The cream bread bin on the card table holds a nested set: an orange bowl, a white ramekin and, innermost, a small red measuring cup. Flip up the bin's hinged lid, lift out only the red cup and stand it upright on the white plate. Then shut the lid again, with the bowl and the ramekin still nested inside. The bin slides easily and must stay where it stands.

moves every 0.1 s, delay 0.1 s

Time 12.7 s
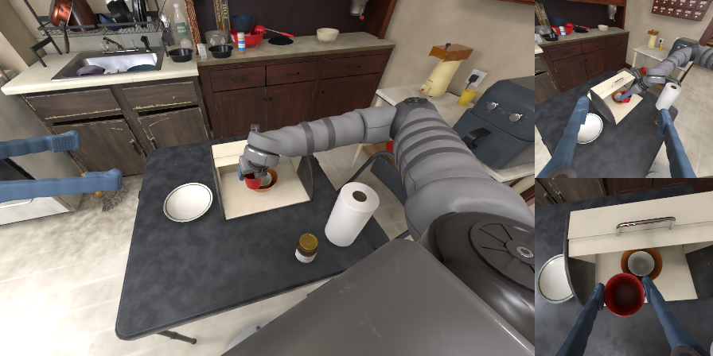C547 R487628372482585550594500534066e578560352 L436555311553545572579504439124e359569208

R438481476500496500500e434471513
R435486482500496500500e431472509
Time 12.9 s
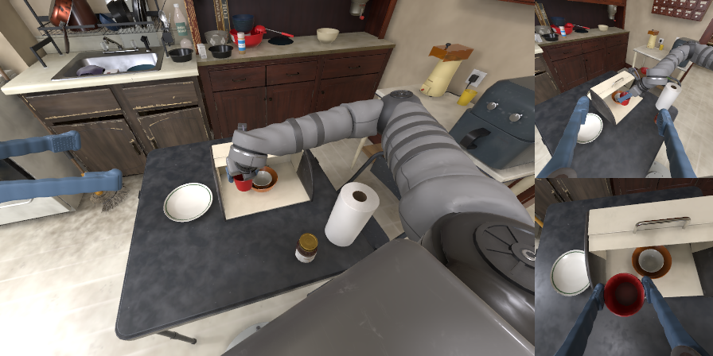C547 R478624367481585549593500536066e568556355 L436555311553545572579504439124e359569208

R433492486500496500500e432480504
R432500491500495500500e433485499
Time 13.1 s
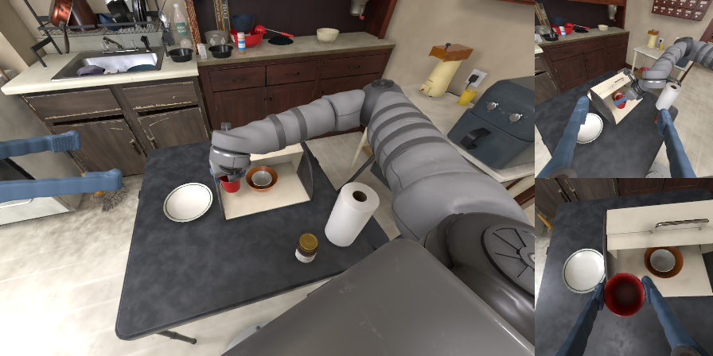C547 R467622364480585549592499538066e556552356 L436555311553545572579504439124e359569208

R432507495500495501500e437494496
R433515501500495501500
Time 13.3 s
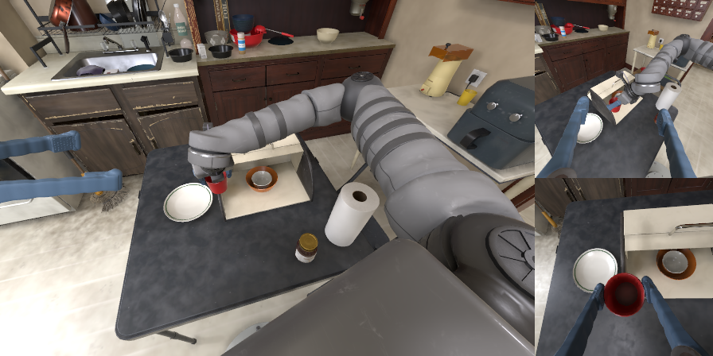C547 R456622362479585548591499540066e545550355 L436555311553545572579504439124e359569208

R436522506500495501500
R441531513500495501500e451516489
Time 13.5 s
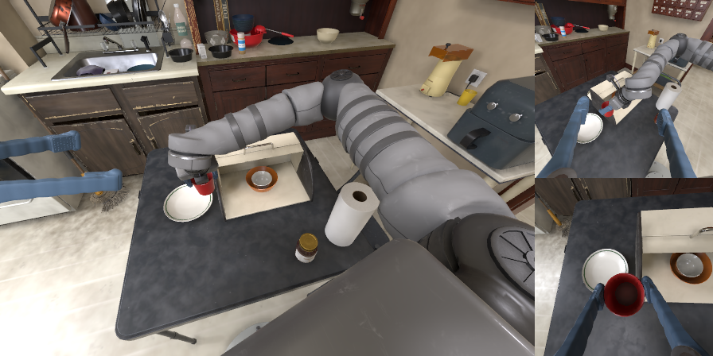C547 R445624362478585548590499543066e536552354 L436555311553545572579504439124e359569208

R446536520500495501500e456519488
R454542527500495501500
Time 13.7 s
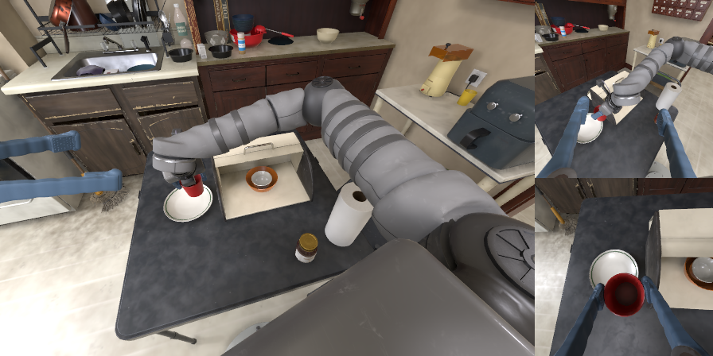C547 R435629364477585547589499545066e528554352 L436555311553545572579504439124e359569208

R461547532500496501500
R470552532501496501500
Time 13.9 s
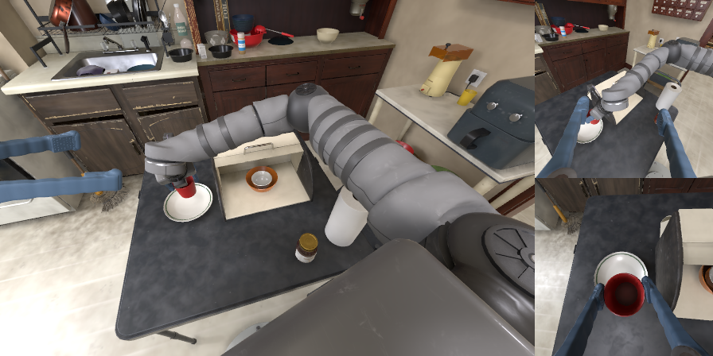C547 R429634367476585546588499547066e524556351 L436555311553545572579504439124e359569208

R478555527501497501500
R487551518
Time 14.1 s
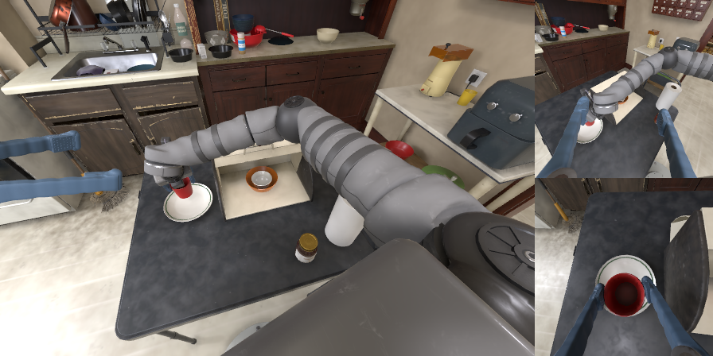C547 R422644374475585546587500549066e518566347 L436555311553545572579504439124e359569208

R494543510
R498528505
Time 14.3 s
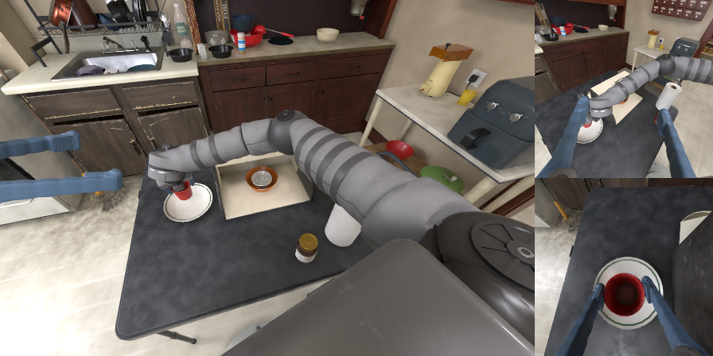C547 R420652377474585546587500550066e516571345 L436555311553545572579504439124e359569208

hold
R501505501500499500500
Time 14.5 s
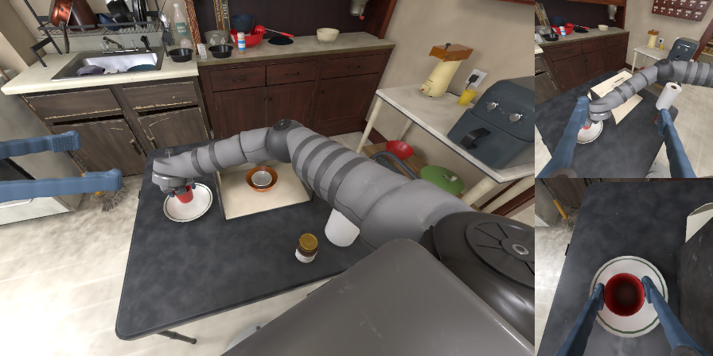C547 R420656377474585546587500550066e516573344 L436555311553545572579504439124e359569208

hold
hold
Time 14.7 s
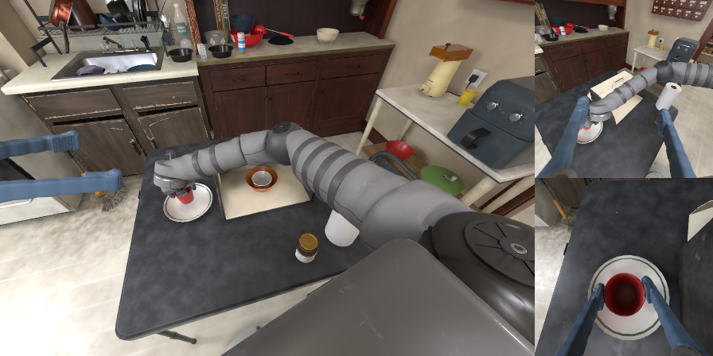C547 R420657377474585546586500550066e516574344 L436555311553545572579504439124e359569208

hold
R500500500
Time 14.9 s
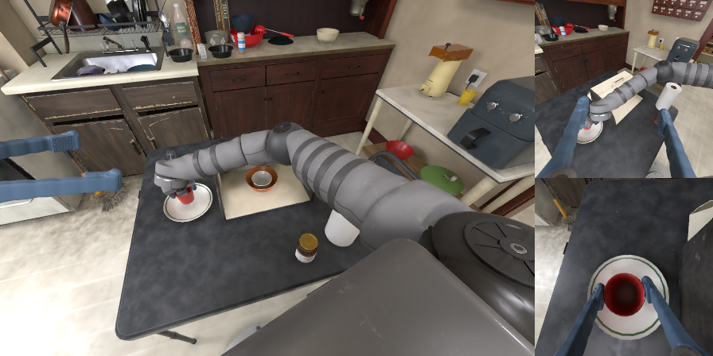C547 R420657377473585545586500551066e516574344 L436555311553545572579504439124e359569208

R500501500
R500508500
R500516500
R500521500
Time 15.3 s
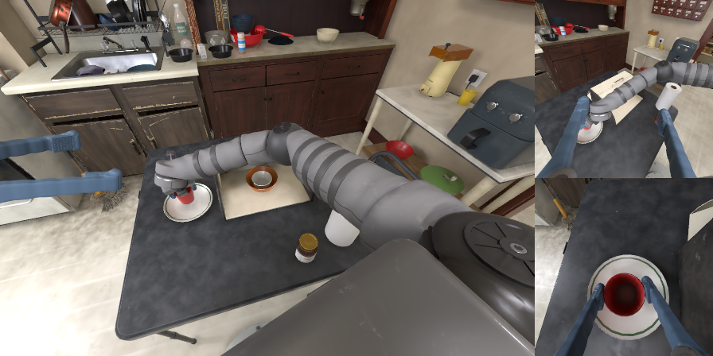C547 R420659377474585545586500551066e515575344 L436555311553545572579504439124e359569208

R500520500
R500517500
